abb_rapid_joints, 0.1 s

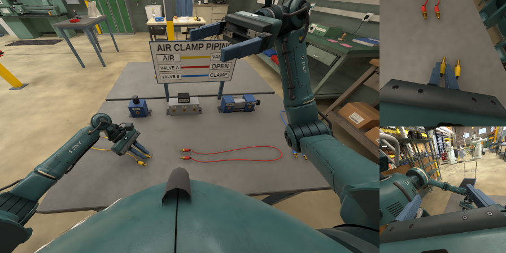R joints 58 24 -18 97 -52 88 -38, 395 -65 1296, -37 92 -11, 93 38 3, 110. L joints 28 40 -34 92 -90 92 -84, 402 173 877, -26 -62 -74, -92 39 -1, 13. Torso joints 446. Base. Head -4 48. Camera 108 -6 1372, 67 -5 -74, -7 -100 0
T_ROB_R: MoveAbsJ [58.4,24.0,-18.3,97.1,-52.2,88.0,-38.0], vmax, fine, tool0;
T_ROB_R: g_MoveTo 110.0;
T_ROB_L: MoveAbsJ [28.4,40.5,-33.8,91.8,-90.2,91.6,-83.8], vmax, fine, tool0;
T_ROB_L: g_MoveTo 12.8;
Set_torso [446.4];
Set_base [0.0,0.0,0.0];
Set_head [-4.0,48.1];

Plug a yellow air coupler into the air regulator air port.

T_ROB_L: MoveAbsJ [28.6,40.5,-33.7,92.0,-90.0,91.8,-83.5], vmax, fine, tool0;
T_ROB_L: g_MoveTo 0.0;
Set_base [-0.1,-0.1,0.0];
Set_head [-3.9,47.9];
